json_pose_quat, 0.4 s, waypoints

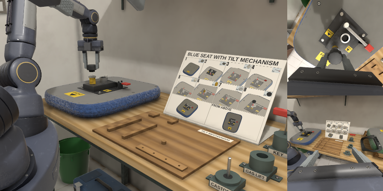R 283 -345 416, 62 67 -41, 75 -66 5, 110. L 317 527 187, 0 0 -100, 91 -41 0, 45. Base. Camera 248 -724 391, 24 93 -28, 97 -25 0
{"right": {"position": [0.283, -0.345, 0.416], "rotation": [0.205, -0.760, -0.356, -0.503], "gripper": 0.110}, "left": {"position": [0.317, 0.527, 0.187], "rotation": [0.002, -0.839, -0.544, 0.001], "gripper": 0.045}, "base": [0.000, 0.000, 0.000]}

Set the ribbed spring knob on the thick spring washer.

{"left": {"position": [0.317, 0.526, 0.187], "rotation": [0.004, -0.540, -0.842, -0.002], "gripper": 0.035}}
